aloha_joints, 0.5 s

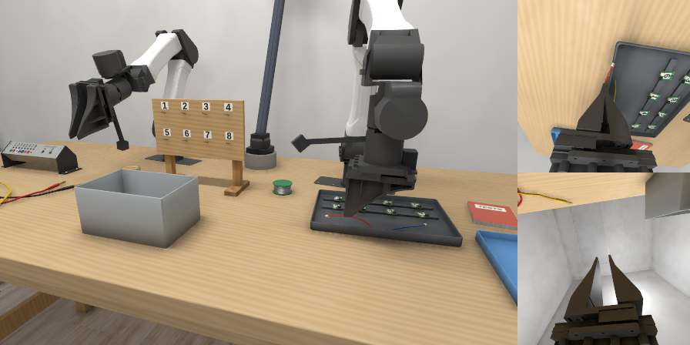R joints 6 -27 150 -17 83 -5, 418 -249 989, 94 21 -27, -23 97 -6, 18. L joints -17 7 113 59 89 81, 352 340 892, 2 -1 -100, -99 -13 -2, 0. Camera 876 430 1117, -86 -43 -29, -44 90 -1
[-0.293, 0.122, 1.976, 1.026, 1.557, 1.409, 0.00, 0.098, -0.468, 2.611, -0.292, 1.456, -0.092, 0.24]

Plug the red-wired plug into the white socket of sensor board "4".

[-0.221, 0.125, 1.773, 1.096, 1.399, 1.052, 0.00, 0.293, -0.182, 2.237, -0.117, 1.409, 0.065, 0.24]
